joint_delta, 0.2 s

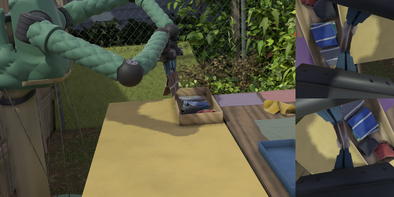R joints 66 26 -73 109 66 -94 8, 704 48 219, 10 12 -99, 93 -36 5, 2. L joints 108 38 -125 109 101 -56 -49, 735 129 220, -1 -16 -99, -93 36 -5, 3. Torso joints 784. Base. Camera 704 -2096 679, -5 96 -27, 100 3 -8

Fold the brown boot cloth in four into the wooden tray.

R514468492447497519419502 L501523494486488509533497 B500500500
